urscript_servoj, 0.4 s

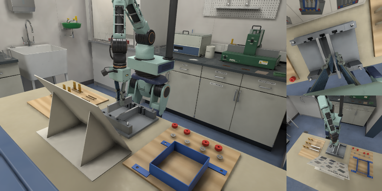R joints -6 40 25 105 -25 40 46, 471 207 93, 0 0 -100, -1 -100 0, 9. Torso joints 438. Base. Camera 1093 862 521, -71 -58 -40, -64 77 3
servoj([-0.0966, 0.6984, 0.4432, 1.8336, -0.4410, 0.7035, 0.7977])
rq_move(238)
set_torso([0.438])
set_base([0.000, 0.000, 0.0000])

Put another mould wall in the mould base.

servoj([-0.1058, 0.7146, 0.4318, 1.8340, -0.4489, 0.6854, 0.8045])
rq_move(255)
set_base([0.000, 0.000, -0.0001])
